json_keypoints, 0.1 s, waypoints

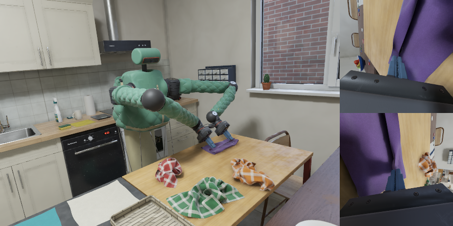R 633 102 159, 77 0 -64, 64 0 77, 2. L 645 272 163, 77 0 -64, -64 0 -77, 2. Base. Camera 1498 -898 707, -77 60 -23, 63 78 -8
{"right": {"points": [540.7, 101.3, 236.0, 625.6, 101.6, 150.5, 639.5, 101.6, 167.1]}, "left": {"points": [553.5, 271.7, 239.8, 638.4, 271.6, 154.4, 652.5, 271.6, 171.1]}, "base": [0.0, 0.0, 0.000]}

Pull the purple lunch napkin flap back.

{"right": {"points": [544.1, 101.9, 238.1, 627.7, 101.6, 151.4, 641.0, 101.6, 166.7]}, "left": {"points": [555.9, 271.3, 242.6, 638.7, 271.3, 155.1, 653.4, 271.3, 171.9]}}
